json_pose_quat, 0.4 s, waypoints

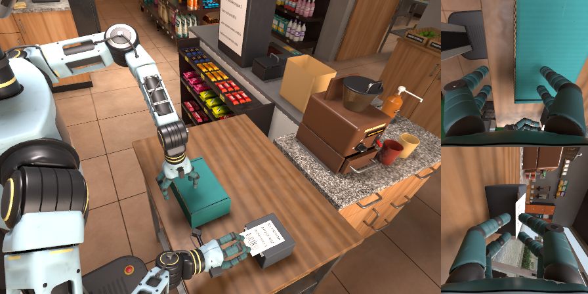R 434 -330 76, 96 -12 -25, 25 -3 97, 12, tips 19 -14 131, 19 14 131, -19 14 132, -19 -14 131. L 366 -70 119, 4 0 -100, 100 -8 4, 81, tips 18 48 132, 19 -49 131, -19 -49 131, -19 49 131. Base. Camera 145 -584 792, 44 60 -66, 84 -54 6
{"right": {"position": [0.434, -0.330, 0.076], "rotation": [0.459, 0.594, 0.524, 0.403], "gripper": 0.012, "thumb": [0.019, -0.014, 0.131], "index": [0.019, 0.014, 0.131], "middle": [-0.019, 0.014, 0.132], "ring": [-0.019, -0.014, 0.131]}, "left": {"position": [0.366, -0.070, 0.119], "rotation": [0.013, 0.736, 0.677, 0.012], "gripper": 0.081, "thumb": [0.018, 0.048, 0.132], "index": [0.019, -0.049, 0.131], "middle": [-0.019, -0.049, 0.131], "ring": [-0.019, 0.049, 0.131]}, "base": [0.000, 0.000, 0.000]}

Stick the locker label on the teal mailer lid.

{"right": {"position": [0.455, -0.330, 0.074], "rotation": [0.457, 0.594, 0.525, 0.403], "gripper": 0.000, "thumb": [0.019, -0.006, 0.131], "index": [0.019, 0.007, 0.131], "middle": [-0.019, 0.007, 0.131], "ring": [-0.019, -0.007, 0.131]}, "left": {"position": [0.494, -0.070, 0.151], "rotation": [0.099, 0.728, 0.673, 0.092], "gripper": 0.083, "thumb": [0.018, 0.049, 0.131], "index": [0.019, -0.050, 0.131], "middle": [-0.019, -0.050, 0.131], "ring": [-0.019, 0.050, 0.131]}}
